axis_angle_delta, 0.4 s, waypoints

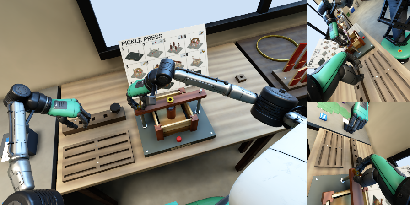R 512 192 186, -1 4 -100, 50 87 3, 13, tips 16 32 125, 24 59 126, 7 60 125, -10 43 56, -22 42 51. L 489 425 197, 0 0 -100, 2 100 0, 19, tips 15 -30 125, 24 -64 125, 7 -64 125, -9 -40 66, -22 -39 59. Base. Camera 70 182 796, 59 -6 -81, -24 -97 -10

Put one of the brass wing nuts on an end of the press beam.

right position: 0.0 -0.1 -0.1; rotation: -0.56 0.69 -0.46 0.1; gripper: 2.1; thumb: 0.0 -0.5 0.0; index: 0.0 0.6 0.0; middle: 0.0 0.5 0.0; ring: 0.0 0.0 0.0; little: 0.0 0.0 0.0
left position: 0.0 0.0 0.0; gripper: 1.9; thumb: 0.0 0.0 -0.1; index: 0.0 0.0 0.0; middle: 0.0 0.0 0.0; ring: 0.0 0.0 -0.1; little: 0.0 0.0 0.0
base: 0.1 0.0 0.0
